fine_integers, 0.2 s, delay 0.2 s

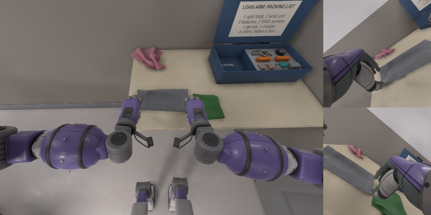R 416 -112 822, 50 0 -87, 87 0 50, 30, tips 15 25 124, 21 69 125, 4 69 125, -13 70 122. L 419 100 822, 50 0 -87, -87 0 -50, 30, tips 15 -24 124, 21 -69 125, 4 -69 125, -12 -69 122. Base. Head 0 60. Camera 157 0 1286, 50 0 -87, 0 -100 0
41637,-11197,82231,19317,19234,5177,2977,1510,2455,12412,2111,6928,12539,406,6936,12544,-1283,6995,12173,41935,10028,82160,-19272,19264,-5195,3013,1528,-2423,12424,2128,-6947,12511,401,-6925,12500,-1240,-6935,12161,0,0,0,-12,10488

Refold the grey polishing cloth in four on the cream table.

42379,-11078,82773,18755,20154,5073,4653,1510,1555,12412,2112,7770,12540,406,7836,12544,-1283,7795,12173,42190,9889,82590,-18718,20184,-5092,4592,1528,-1623,12424,2128,-7747,12511,401,-7825,12500,-1240,-7835,12161,1,2,0,-13,10487
